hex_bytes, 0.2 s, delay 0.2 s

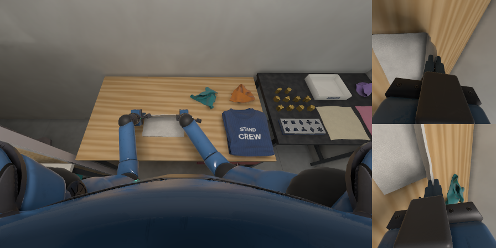R -26 822 488, -14 76 63, 0 -64 77, 3. L -283 821 487, 10 77 63, 0 -64 77, 7. Base. Head 0 63. Camera 1743, 0 89 46, 100 0 0

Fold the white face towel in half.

8047458057858017EFFF78017428037857FD80AF23800800800800800
